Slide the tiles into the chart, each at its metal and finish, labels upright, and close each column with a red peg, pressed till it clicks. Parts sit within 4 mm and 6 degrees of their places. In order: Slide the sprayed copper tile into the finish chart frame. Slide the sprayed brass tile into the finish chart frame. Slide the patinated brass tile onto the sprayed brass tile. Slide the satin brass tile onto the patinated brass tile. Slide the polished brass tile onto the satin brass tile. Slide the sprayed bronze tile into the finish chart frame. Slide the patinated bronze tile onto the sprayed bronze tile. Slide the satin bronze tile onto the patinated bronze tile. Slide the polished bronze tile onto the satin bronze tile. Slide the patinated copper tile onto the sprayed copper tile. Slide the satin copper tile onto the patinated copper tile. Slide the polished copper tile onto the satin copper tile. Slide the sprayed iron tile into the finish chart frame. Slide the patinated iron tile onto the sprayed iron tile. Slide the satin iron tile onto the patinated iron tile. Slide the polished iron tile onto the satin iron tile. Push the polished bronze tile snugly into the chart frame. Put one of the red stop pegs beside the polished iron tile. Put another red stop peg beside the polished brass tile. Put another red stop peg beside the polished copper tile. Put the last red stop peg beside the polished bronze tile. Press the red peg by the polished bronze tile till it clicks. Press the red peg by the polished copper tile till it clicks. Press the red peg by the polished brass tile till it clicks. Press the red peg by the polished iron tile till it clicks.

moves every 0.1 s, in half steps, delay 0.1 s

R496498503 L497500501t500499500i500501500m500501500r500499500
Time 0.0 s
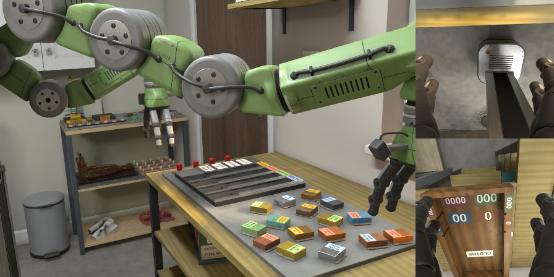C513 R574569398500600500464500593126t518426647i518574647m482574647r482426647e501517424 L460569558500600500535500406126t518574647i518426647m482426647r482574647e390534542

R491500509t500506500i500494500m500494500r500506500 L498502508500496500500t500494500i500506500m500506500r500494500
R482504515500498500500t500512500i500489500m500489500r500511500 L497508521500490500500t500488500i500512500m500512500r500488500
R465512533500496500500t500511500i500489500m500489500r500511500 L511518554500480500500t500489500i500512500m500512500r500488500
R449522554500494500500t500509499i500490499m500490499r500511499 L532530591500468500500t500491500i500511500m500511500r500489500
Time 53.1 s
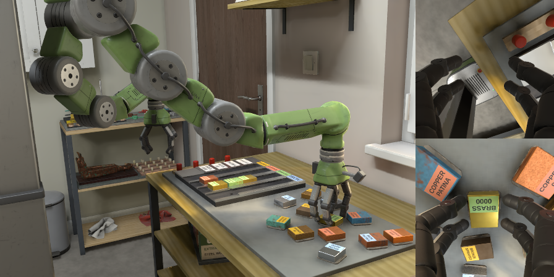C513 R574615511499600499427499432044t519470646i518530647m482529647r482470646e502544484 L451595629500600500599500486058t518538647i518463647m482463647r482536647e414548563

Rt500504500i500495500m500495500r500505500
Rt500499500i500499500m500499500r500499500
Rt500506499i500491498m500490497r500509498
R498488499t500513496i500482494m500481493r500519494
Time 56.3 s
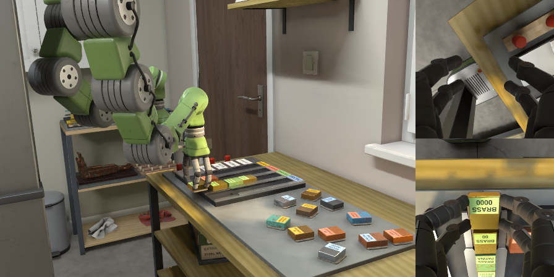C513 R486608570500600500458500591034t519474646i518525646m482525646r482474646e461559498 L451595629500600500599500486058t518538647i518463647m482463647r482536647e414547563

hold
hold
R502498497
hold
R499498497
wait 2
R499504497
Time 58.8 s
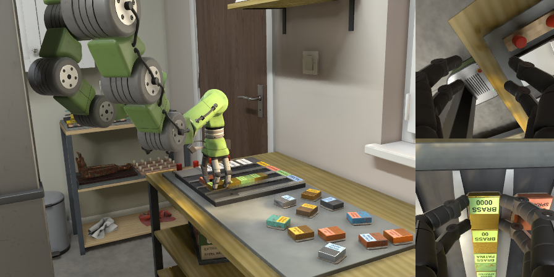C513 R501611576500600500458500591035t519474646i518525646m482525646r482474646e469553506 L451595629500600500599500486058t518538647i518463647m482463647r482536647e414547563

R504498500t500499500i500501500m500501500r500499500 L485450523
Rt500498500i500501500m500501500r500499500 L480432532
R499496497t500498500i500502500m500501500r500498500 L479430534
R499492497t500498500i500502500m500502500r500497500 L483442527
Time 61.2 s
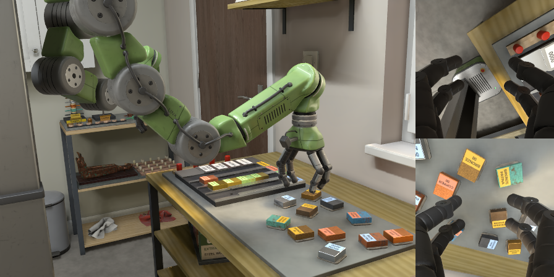C513 R556590506500600500428500569057t519463646i518537647m482537647r482463647e488553479 L446578638500600500599500486058t518538647i518463647m482463647r482536647e416536570

R501498494 L497498498
hold
hold
hold
hold
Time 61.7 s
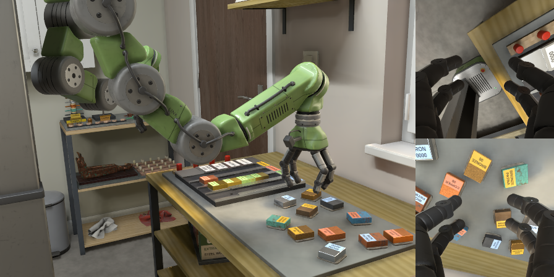C513 R557590505500600500428500569057t519463646i518537647m482537647r482463647e489552479 L446578638500600500599500486058t518538647i518463647m482463647r482536647e416536570

hold
L499498497
L497498496
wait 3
R499504497 L498502499
R499516497e502520501 L498516499e502516501
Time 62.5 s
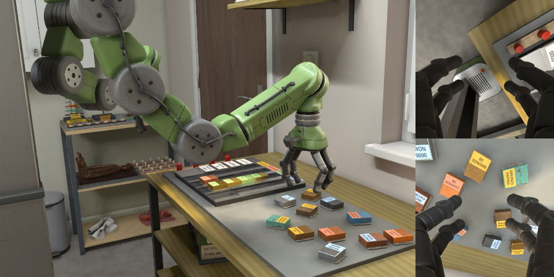C513 R557590505500600500428500569057t519463646i518537647m482537647r482463647e489552479 L446578638500600500599500486058t518538647i518463647m482463647r482536647e416536570

R499534497e502540501 L498534499e502534501
R498546499e502550501 L499548497e502548501
R500546500e502548501 L500546500e502550501
R498542499e502544501 L498542499e501544503
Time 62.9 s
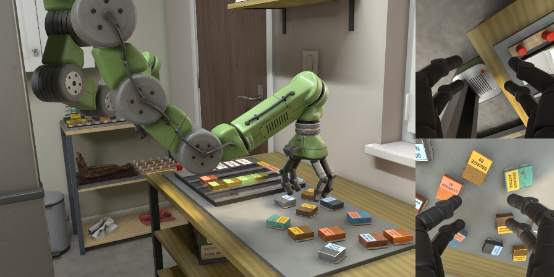C513 R557596505500600500428500569057t519463646i518537647m482537647r482463647e489559479 L446584638500600500599500486058t518538647i518463647m482463647r482536647e416542570

R498528499e502532501 L498528499e502532501
hold
hold
hold
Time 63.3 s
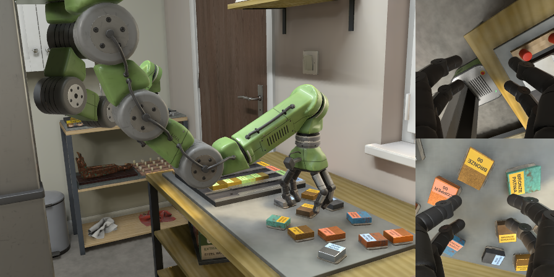C513 R557603505500600500428500569057t519463646i518537647m482537647r482463647e489566479 L446590638500600500599500486058t518538647i518463647m482463647r482536647e416549570

hold
hold
B502501502
B510506512
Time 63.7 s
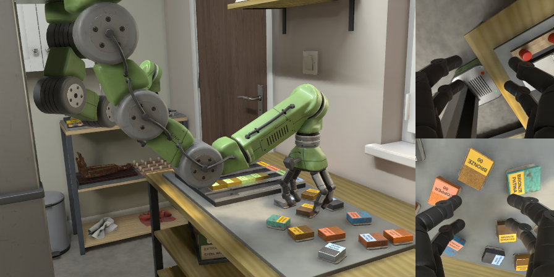C513 R557603505500600500428500569057t519463646i518537647m482537647r482463647e489566479 L446590638500600500599500486058t518538647i518463647m482463647r482536647e416549570

L498500499 B521512525
B527516533
B524514529
B514508516
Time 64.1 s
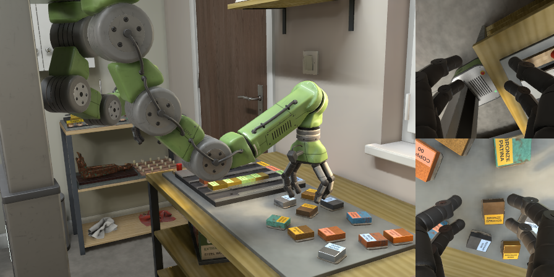C513 R562603523500600500423500564057t519463646i518537647m482537647r482463647e495566490 L442590647500600500600500493058t518538647i518463647m482463647r482536647e416549577

hold
hold
hold
hold
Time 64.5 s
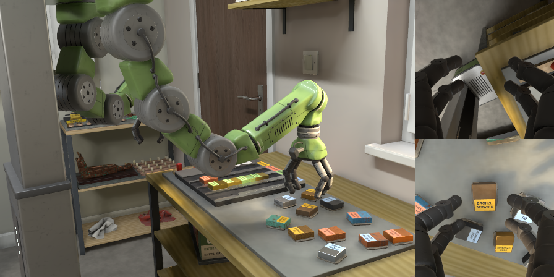C513 R563603528500600500422500562057t519463646i518537647m482537647r482463647e497566496 L440590650500600500600500494058t518538647i518463647m482463647r482536647e416549580

hold
R506504510
hold
hold
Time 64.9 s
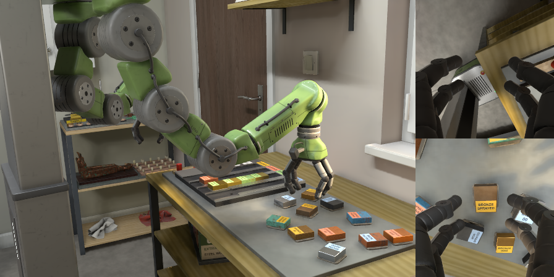C513 R563603528500600500422500562057t519463646i518537647m482537647r482463647e498566496 L441591651500600500600500494058t518538647i518463647m482463647r482536647e416549580

hold
hold
R497510496
R500526500
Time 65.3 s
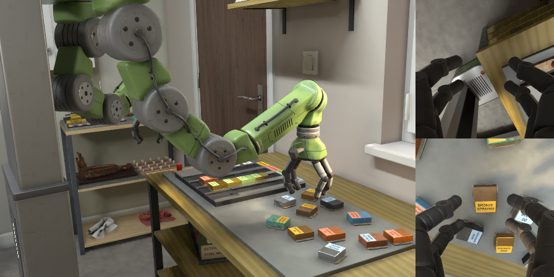C513 R563603527500600500422500562057t519463646i518537647m482537647r482463647e498566496 L440590650500600500600500494058t518538647i518463647m482463647r482536647e416549580

R497530501
R497524498501498498500
R497514498
hold
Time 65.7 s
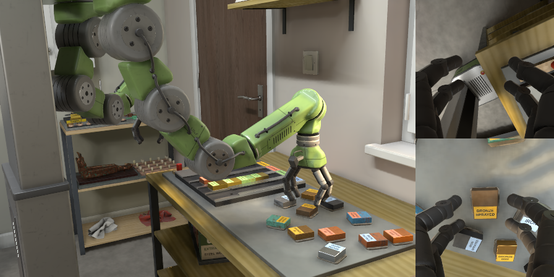C513 R563609528500600500421500562057t519463646i518537647m482537647r482463647e496568495 L441591651500600500600500494058t518538647i518463647m482463647r482536647e416549580

hold
hold
R500506500t500503500i500497500m500497500r500503500
R500516500t500505500i500495500m500495500r500505500
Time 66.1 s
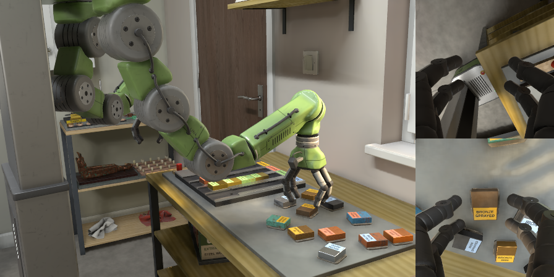C513 R563609528500600500421500562056t519464646i518536647m482536647r482463647e496568495 L441590650500600500600500494058t518538647i518463647m482463647r482536647e416549580

R500526500
R500530500t500505500i500495500m500495500r500505500
R498522499t500505500i500495500m500495500r500505500
R498510499t500505500i500495500m500495500r500505500
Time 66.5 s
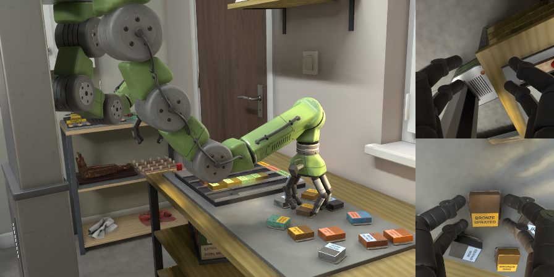C513 R563615528500600500421500562046t519469646i518531647m482531647r482468647e495569495 L441590650500600500600500494058t518538647i518463647m482463647r482536647e416549580

Rt500505500i500495500m500495500r500505500
Rt500505500i500495500m500495500r500505500
Rt500499500i500499500m500495500r500505500
R499496497t500503499i500495499m500495499r500505499
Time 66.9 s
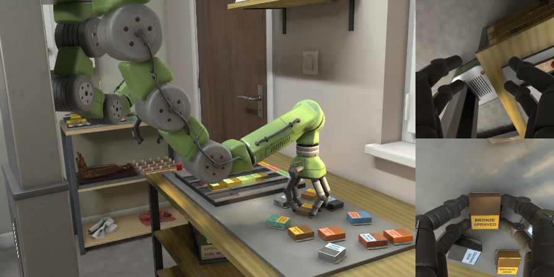C513 R563615528500600500421500562038t519474647i518528647m482527647r482473647e495569494 L441590650500600500600500494058t518538647i518463647m482463647r482536647e416549580

R499486497t500510497i500485496m500485496r500514496
R498472499t500517495i500476492m500477492r500523492
R497454501t500518494i500475491m500475491r500525491
R494446503500496500500r500525491
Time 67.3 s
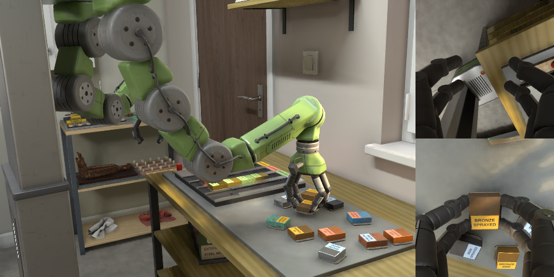C513 R563610528501600500421500562035t519475646i518526646m482525647r482475646e496568495 L441590650500600500600500494058t518538647i518463647m482463647r482536647e416549580

R478456515500482500500m500476491
R458476529499466502500
R433490550499446502500
R416496565500428500500
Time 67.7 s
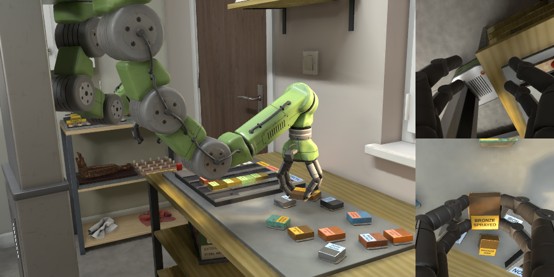C513 R555604534500600500409500542034t519475646i518526646m482525646r482475646e492568497 L441590650500600500600500494058t518538647i518463647m482463647r482536647e416549580

R403498572500418500500
R398498576500414500500
R397500578501414503500
R397500578501414503500
